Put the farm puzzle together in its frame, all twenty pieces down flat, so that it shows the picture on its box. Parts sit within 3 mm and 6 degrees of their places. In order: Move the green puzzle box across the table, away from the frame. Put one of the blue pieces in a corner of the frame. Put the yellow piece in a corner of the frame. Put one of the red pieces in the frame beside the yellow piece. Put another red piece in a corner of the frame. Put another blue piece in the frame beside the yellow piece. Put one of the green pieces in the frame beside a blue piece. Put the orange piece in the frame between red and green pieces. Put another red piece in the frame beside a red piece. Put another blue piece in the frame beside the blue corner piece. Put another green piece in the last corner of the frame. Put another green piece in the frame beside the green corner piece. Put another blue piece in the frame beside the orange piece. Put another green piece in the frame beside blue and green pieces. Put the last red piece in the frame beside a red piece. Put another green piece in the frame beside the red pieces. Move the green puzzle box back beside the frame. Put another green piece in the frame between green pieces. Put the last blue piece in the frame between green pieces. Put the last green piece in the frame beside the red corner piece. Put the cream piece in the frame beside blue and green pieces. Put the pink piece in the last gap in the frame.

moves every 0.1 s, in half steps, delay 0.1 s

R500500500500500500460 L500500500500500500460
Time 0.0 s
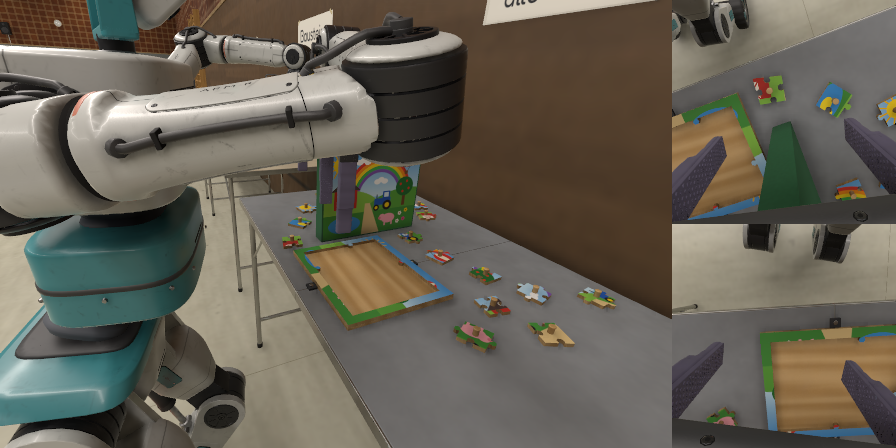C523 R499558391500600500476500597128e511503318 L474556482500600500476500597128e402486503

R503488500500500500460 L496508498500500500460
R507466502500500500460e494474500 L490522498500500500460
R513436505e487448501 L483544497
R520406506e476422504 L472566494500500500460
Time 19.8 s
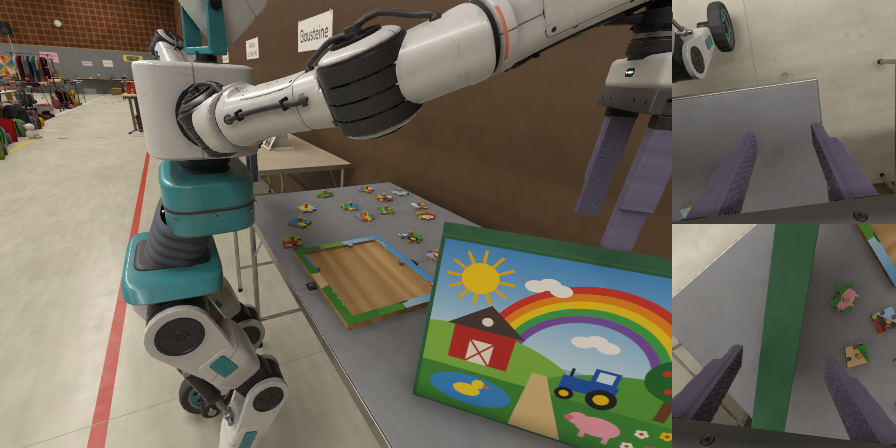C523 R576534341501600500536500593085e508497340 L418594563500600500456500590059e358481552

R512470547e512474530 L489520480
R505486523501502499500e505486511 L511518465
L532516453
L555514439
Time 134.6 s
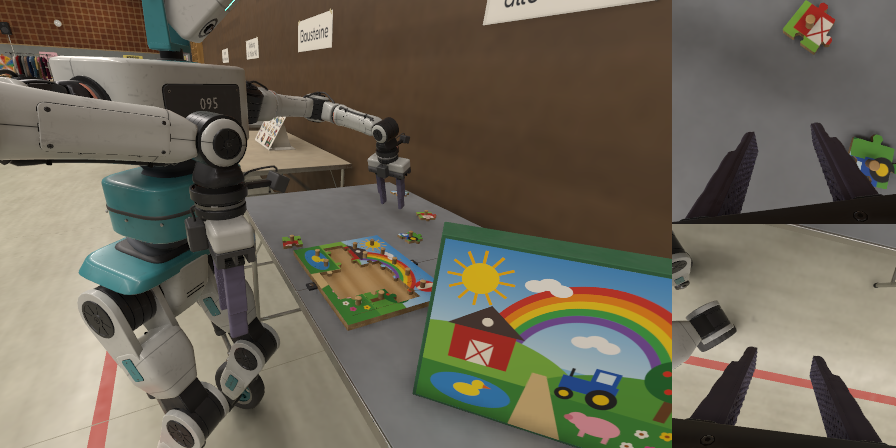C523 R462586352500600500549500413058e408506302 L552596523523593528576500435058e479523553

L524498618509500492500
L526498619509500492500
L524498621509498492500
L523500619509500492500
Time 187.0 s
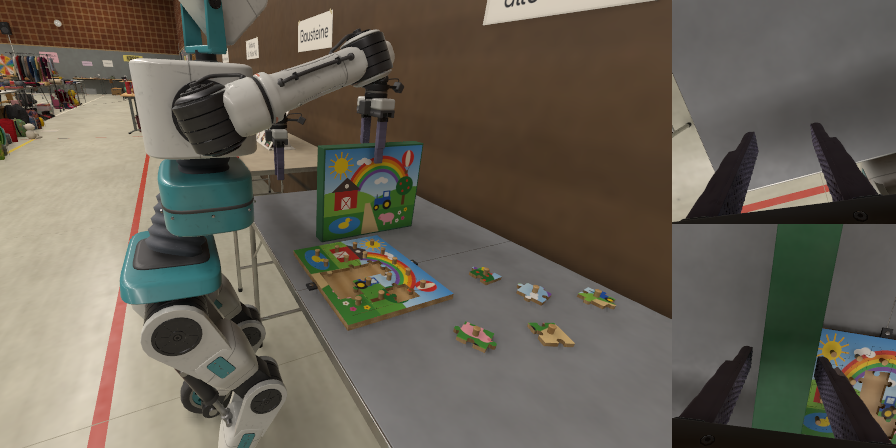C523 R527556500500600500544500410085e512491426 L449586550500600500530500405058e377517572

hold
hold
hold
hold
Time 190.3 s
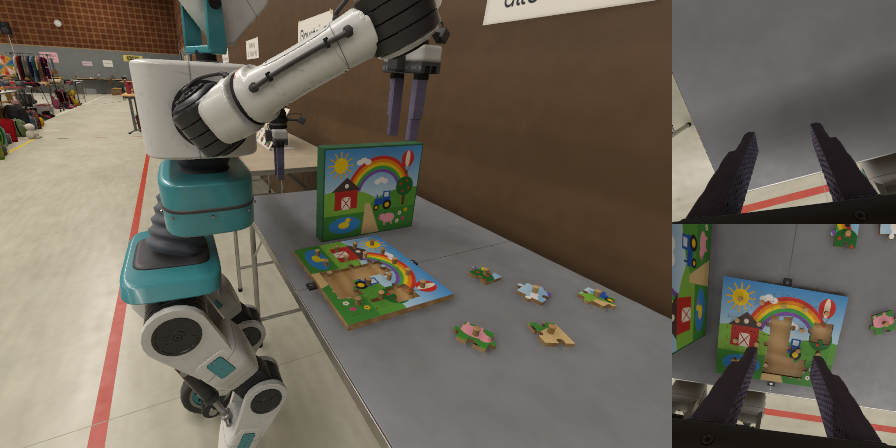C523 R536529437500600500544500410058e516481368 L449586550500600500530500405058e377517572

hold
B500500501
B499500506
B499500513
B498500519
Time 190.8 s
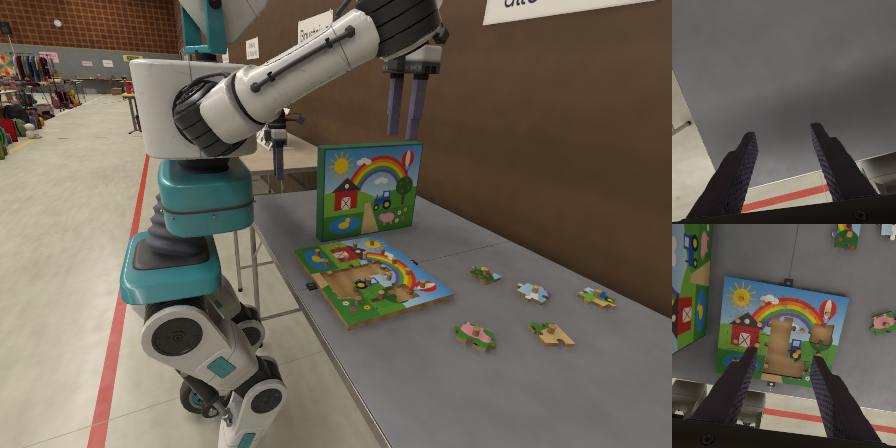C523 R535529440500600500546500411058e517481370 L446586551500600500532500405058e374517571

B497500525
R499500501 B496500532
R499500501 B496500538
R500500503 L499500501 B496500543
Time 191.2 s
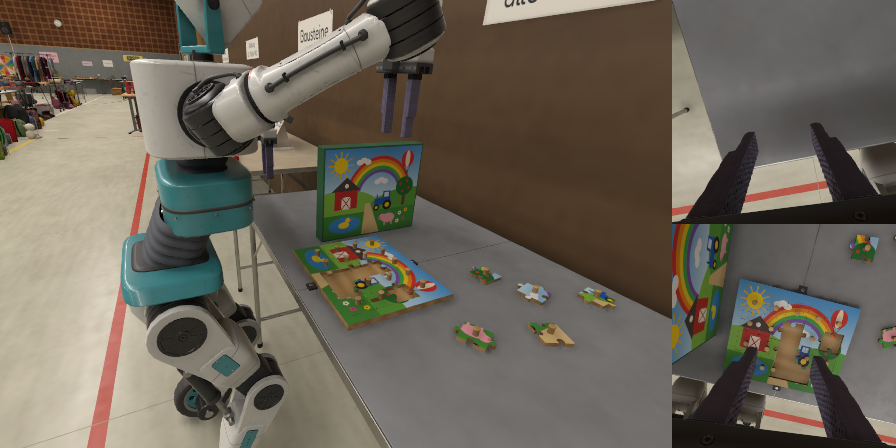C523 R533529449500600500553500415058e520481376 L436586552500600500539500408058e364517567

B495500549
B494499554
L499500499 B493499559
L499500499 B493500563
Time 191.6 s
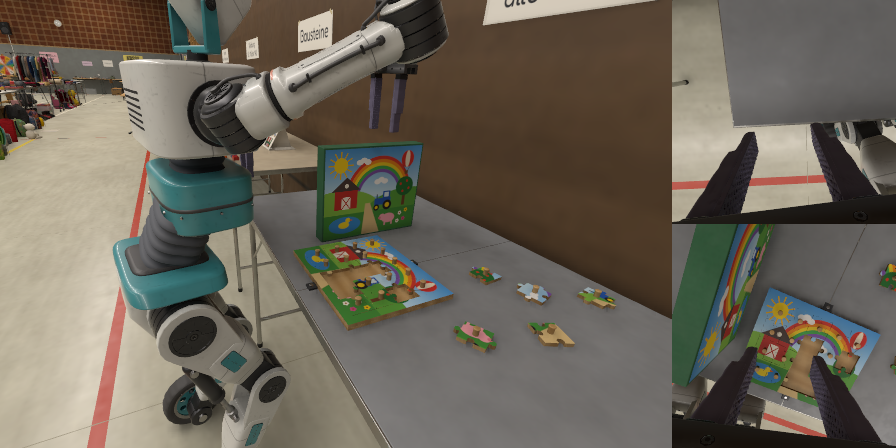C523 R527529469500600500568500426058e527481397 L412586553500600500555500417058e337517553

B493500567
B493499571
R500500500 B492499574
R500500500 B492500576
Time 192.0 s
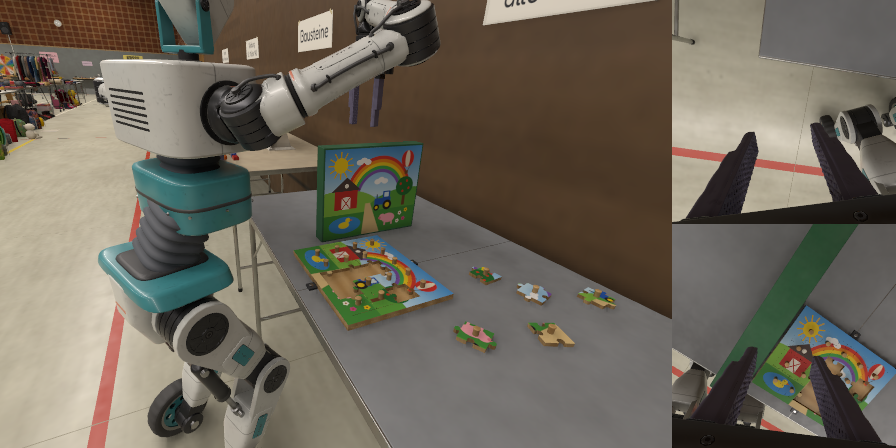C523 R514529492500600500582500443058e531481421 L384586548500600500572500431058e310517532

B492500578
B492499580
B491499582
B491499582
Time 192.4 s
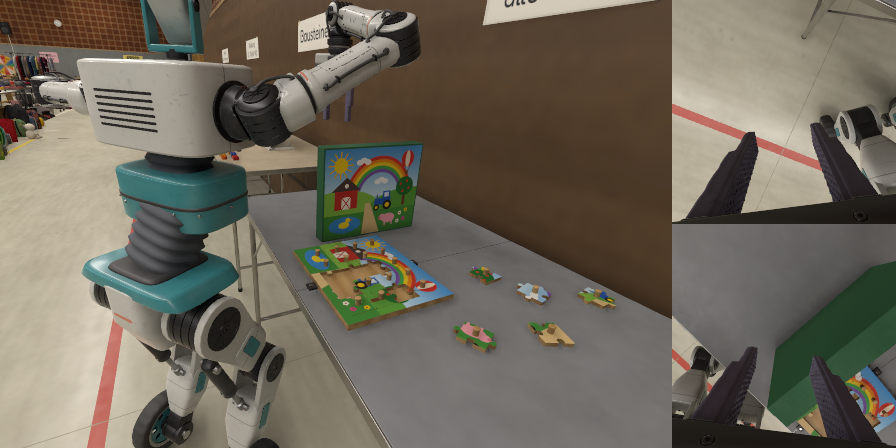C523 R494529513500600499594500465058e528481449 L354586535500600500587500451058e287517501

B491499582
B491500581
B492500581
B492499579
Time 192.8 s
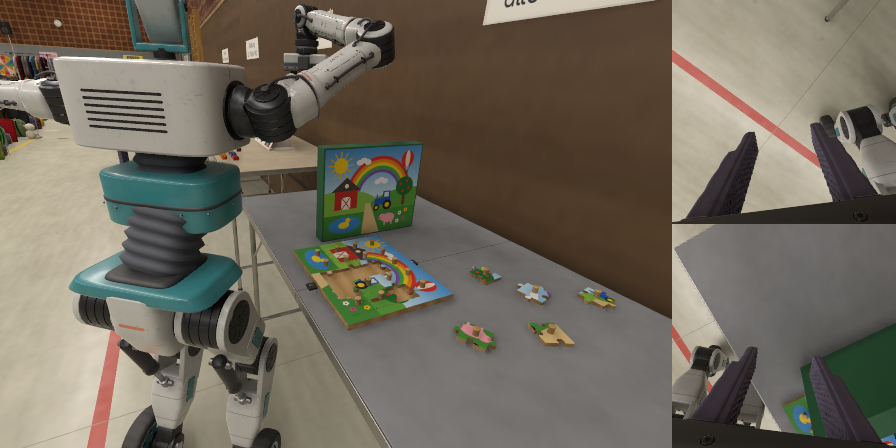C523 R469529529500600499599500490058e517481476 L328586515500600500597500475058e271517465

B492499577
B492500574
B492500571
B493499568
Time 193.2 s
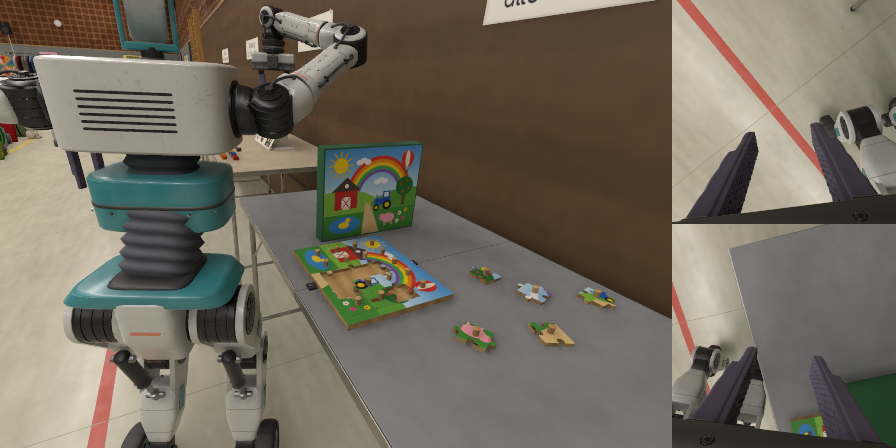C523 R443529538500600500599500513058e503481497 L309586491500600500600500498058e266517429

B493499565
B494500560
B494500555
R500500500 B495500550
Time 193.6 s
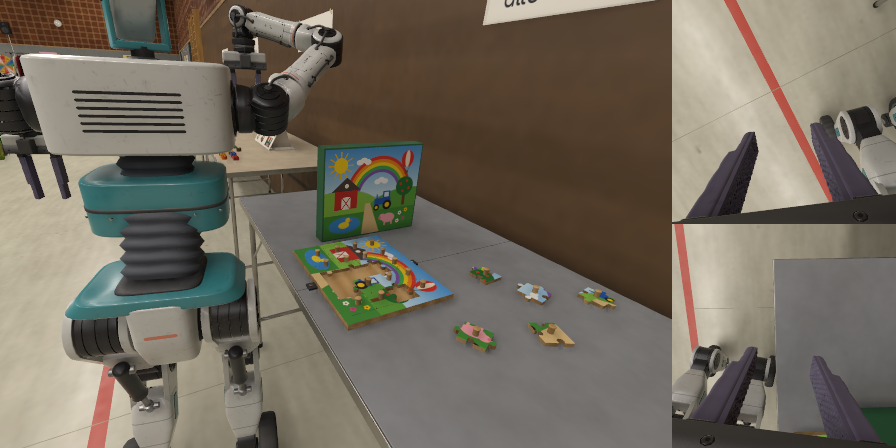C523 R421529540500600500595500532058e487481511 L298586469500600500599500517058e268517400

B495500545
B496500539
B496500533
B497500527
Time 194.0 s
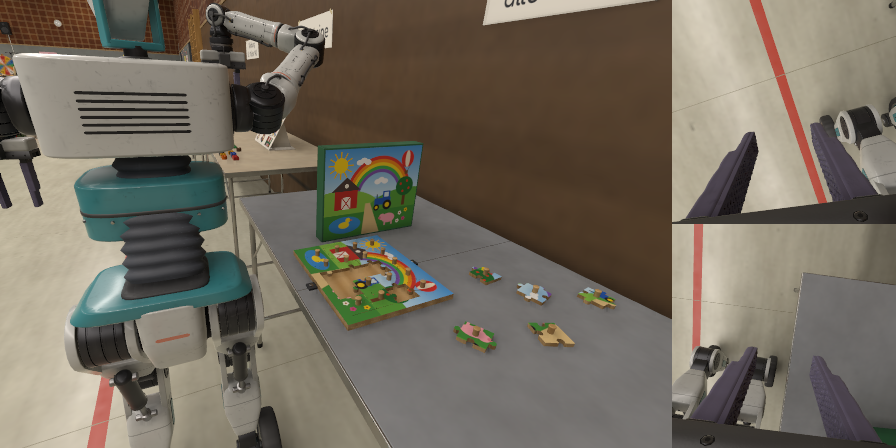C523 R407529539500600500590500544058e476481519 L293586453500600500596500529058e272517381

R503500500 L501500501 B498500520
B499500514
L500500503 B499500508
B497500502
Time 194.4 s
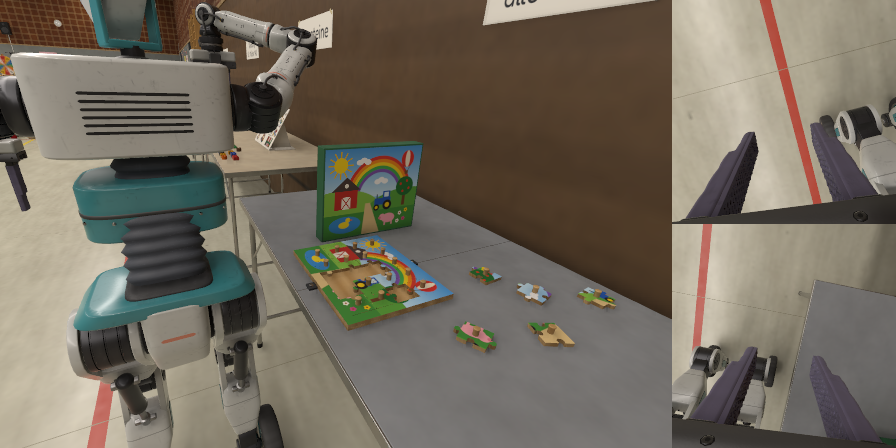C523 R401529538500600500588500548058e472481521 L292586447500600500594500534058e274517375

B491500500
B480500500
B468500500
B458500500
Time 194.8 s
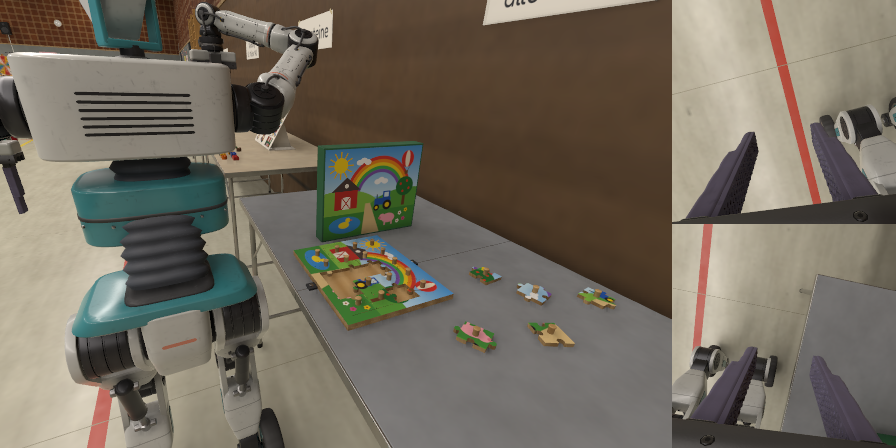C523 R405529531500600499588500548058e475481514 L296586440500600500594500533058e277517367

B451500500
B445500500
B440500500
B436500500
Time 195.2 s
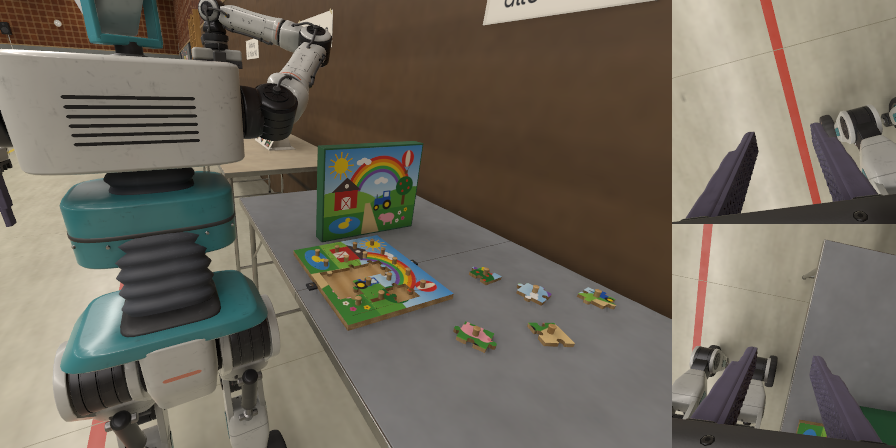C523 R416529509500600500588500548058e486481492 L307586419500600500594500533058e288517346

B436500500
B437500499
B441500499
B446500500
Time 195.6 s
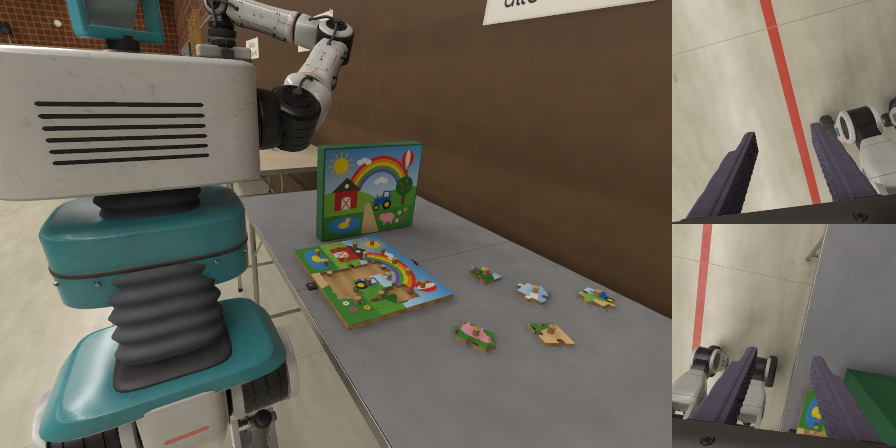C523 R429529484500600500588500548058e499481467 L319586393500600500594500533058e301517320

B453500500
B461500500
B471500500
B482500500
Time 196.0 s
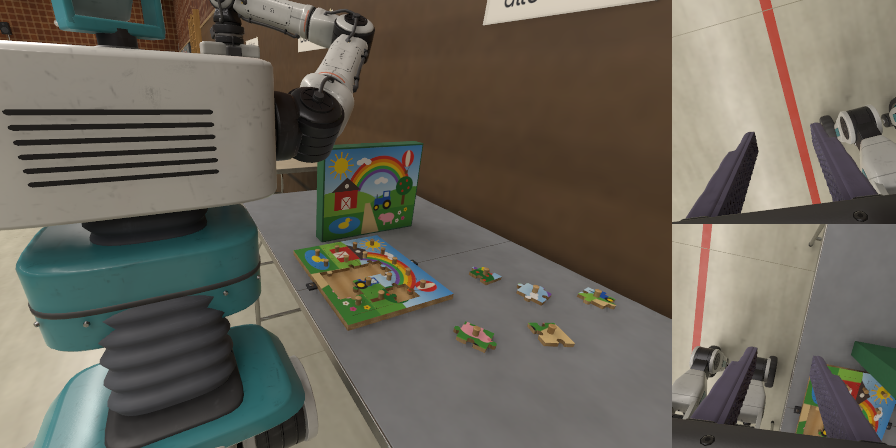C523 R437529467500600500588500548058e507481450 L327586377500600500594500533058e309517304

B493500500
B500500495
B502500485
B503500473
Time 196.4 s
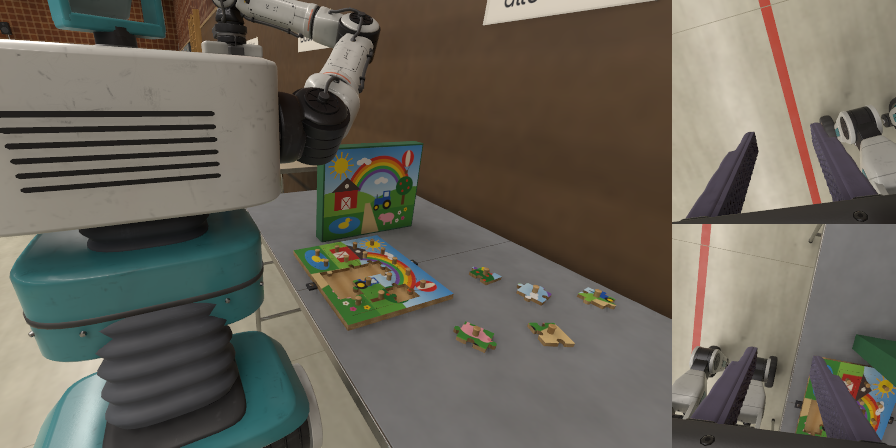C523 R440529467500600500589500546058e510481448 L328586378500600500595500531058e308517306

R504500499 B504500463
L501500501 B505499453
R501500501 B506499444
L501500501 B507500437
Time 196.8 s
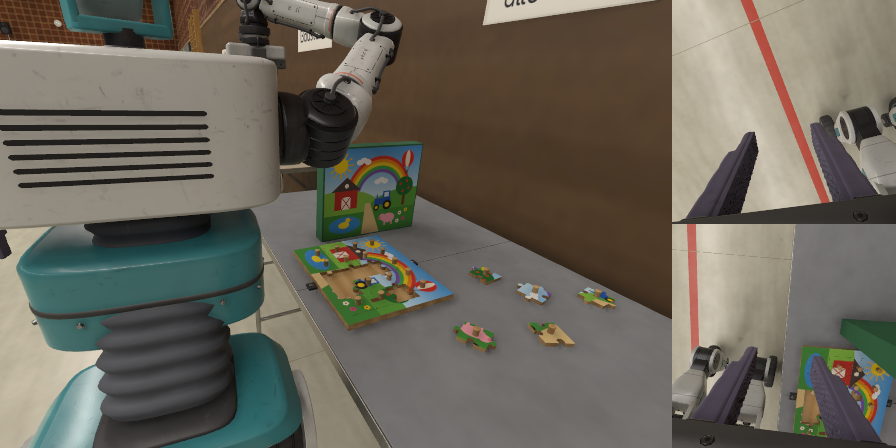C523 R457529468500600500595500533058e523481439 L334586396500600500598500518058e303517327

B507500431
R500500500 B508499427
B509499425
L501498501 B509499425
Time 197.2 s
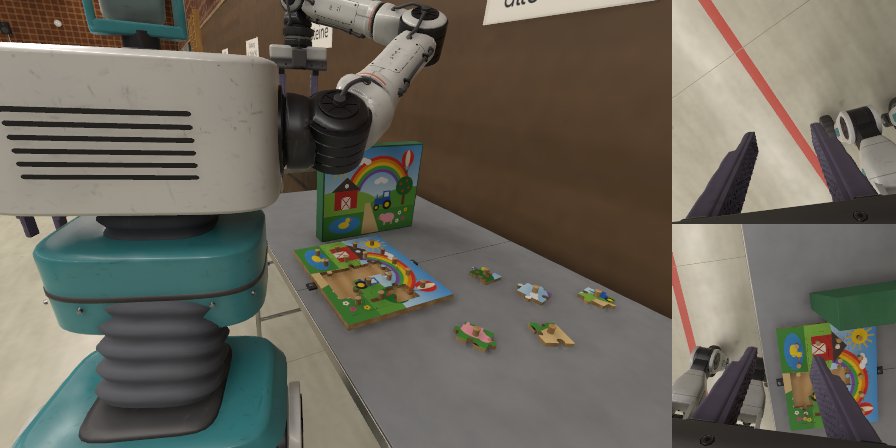C523 R483529465500600500599500511058e541482422 L347586423500600500600500495058e302517362

B508500426
B508500429
B507499433
B507499440
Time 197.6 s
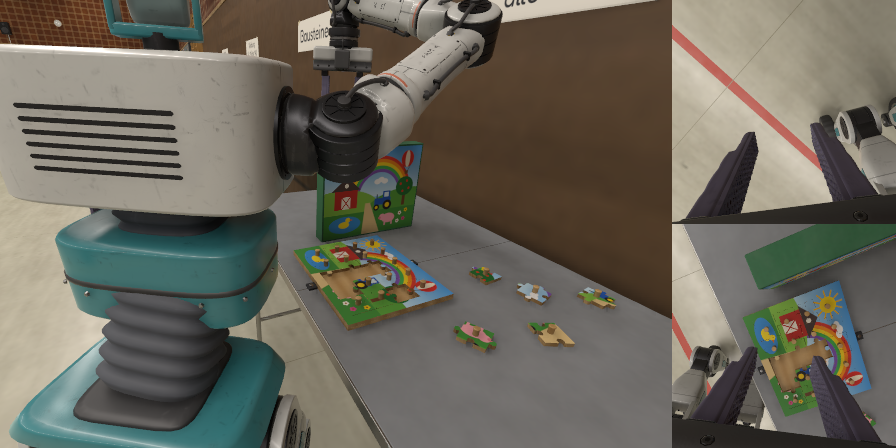C523 R507529456500600500599500488058e555482401 L366586445500600500596500473058e308517397

B506500448
B505500456
L499502499 B504500466
R499500501 L499500499 B503500478
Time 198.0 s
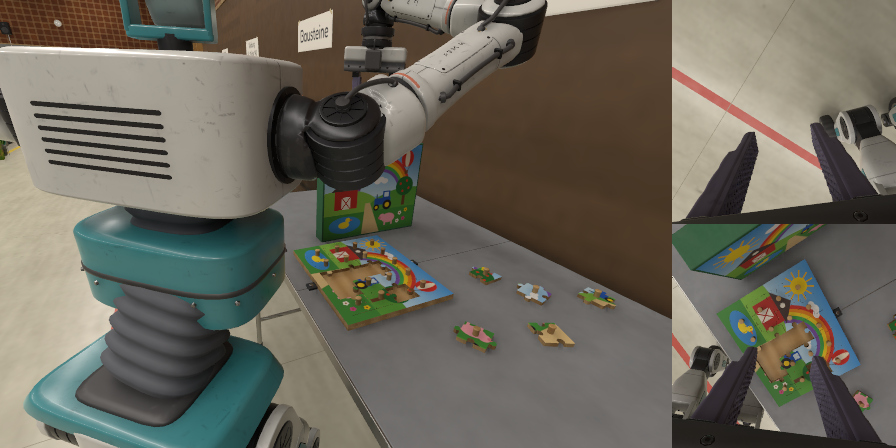C523 R521529448500600500597500475058e561482387 L380586457500600500592500460058e316517417

B501500489
L497500500
hold
R500500500
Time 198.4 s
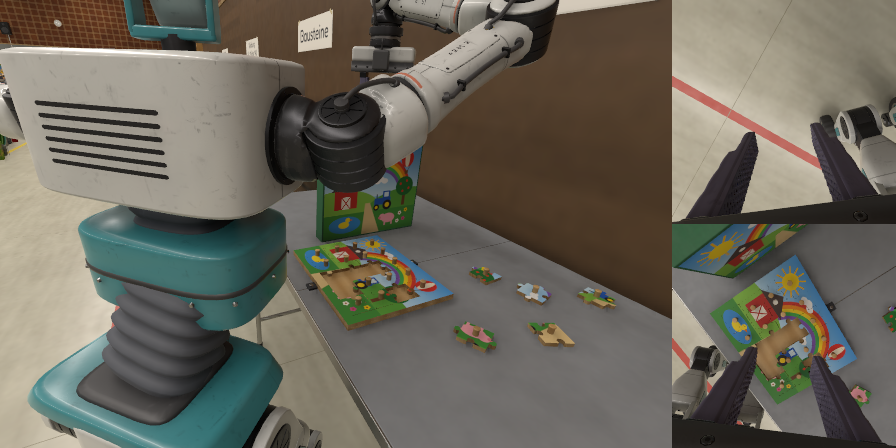C523 R523529447500600500596500473058e561481386 L381586458500600500591500458058e317517419

hold
hold
R501502499
R514508497501504499500
R531518495504508499500
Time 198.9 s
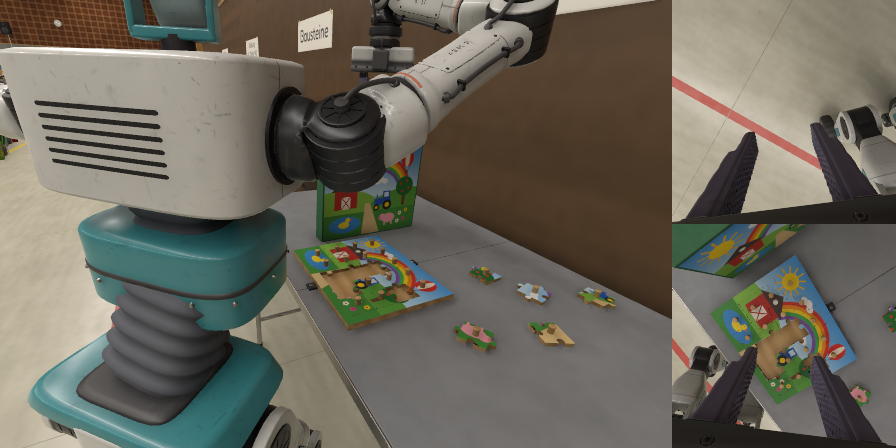C523 R523529447500600500596500472058e562482385 L381586458500600500591500458058e317517419

R551532490507514499500
R570544486507520499500
R588554482509524497500
R602562480510528493500
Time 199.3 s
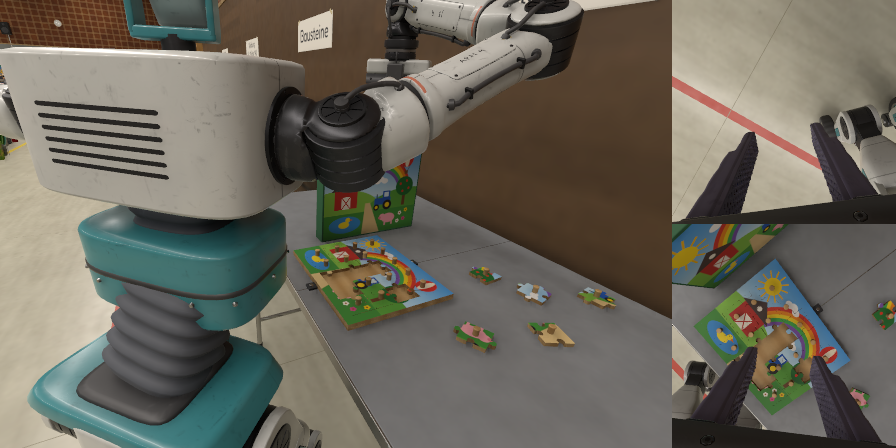C523 R536537444502600505592500460058e570489374 L381586458500600500591500458058e317517419

R609564478510530493500
R608564477510530493500e528542431
R608562477511528492500
R609560476510528490500
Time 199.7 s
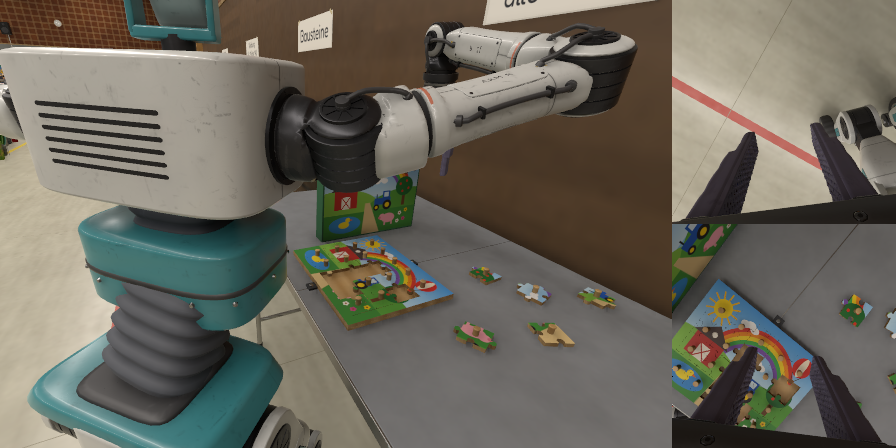C523 R561552440509599512580500441058e577500359 L381586458500600500591500458058e317517419

R610562473509528492500
R608562474509528492500
R610560473507528490500
R610560473507528487500
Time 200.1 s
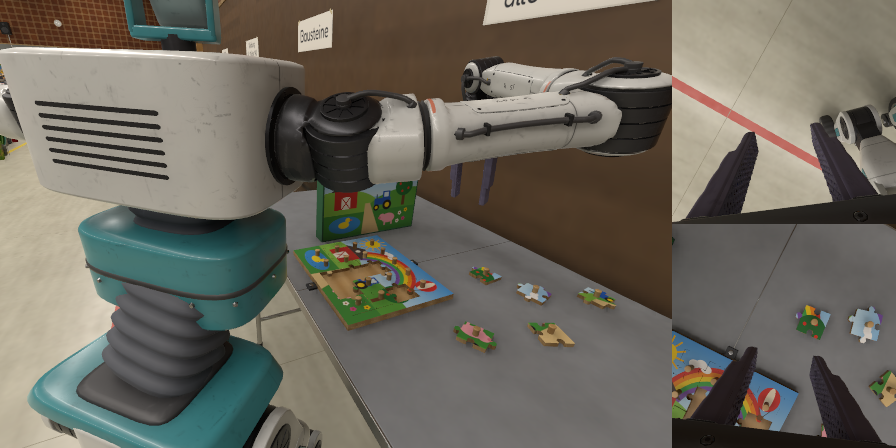C523 R585566434517597516566500425058e580509348 L381586458500600500591500458058e317517419

R610560470507528487500
R608560468507528490500
R608560468506528489500
R610560467505528487500e497506491
